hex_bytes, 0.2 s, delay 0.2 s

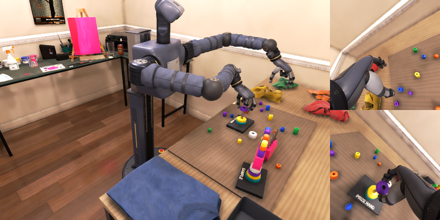R 448 551 968, 5 100 -4, 81 -6 -58, 40, tips 14 17 125, 23 71 125, 7 72 125, -10 43 56, -22 42 51. L 678 457 1101, 0 100 0, -89 0 46, 76, tips 15 -1 124, 24 -92 125, 6 -92 125, -10 -40 66, -22 -39 60. Base. Camera 1458, 1 51 86, 100 -1 0

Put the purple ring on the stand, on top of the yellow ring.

8027FE835800800800BE0800800800800800800800800800800800800800800800800800800800800800351800800800800800800800800800800800800800800800800800800
